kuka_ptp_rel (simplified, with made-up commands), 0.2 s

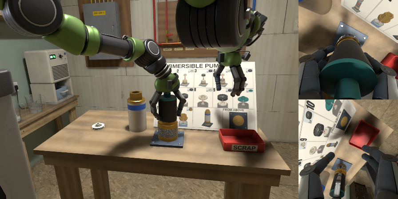R joints 25 16 81 34 -75 121, 583 -388 988, 0 0 -100, -85 -53 0, 67, tips 0 -43 145, 12 41 147, -12 41 147. L joints -37 28 49 29 -46 132, 531 -173 908, 0 0 -100, 33 -94 0, 65, tips 0 42 146, 12 -41 147, -12 -38 147. Torso joints 816. Base. Camera -172 -237 1177, 94 18 -29, 17 -98 -4

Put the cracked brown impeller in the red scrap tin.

R: PTP_REL {A1 -0.02, A2 -0.03, A3 0.07, A4 -0.02, A5 -0.01, A6 0.03}
R: GRIP(67.5)
L: PTP_REL {A1 0.01, A2 -0.06, A3 0.10, A4 0.00, A5 -0.04, A6 0.01}
L: GRIP(46.6)
L: SET_thumb({thumb_x 0.0, thumb_y -5.6, thumb_z -0.5})
L: SET_index({index_x 0.0, index_y 3.4, index_z -0.7})
L: SET_middle({middle_x 0.0, middle_y 3.5, middle_z -0.4})
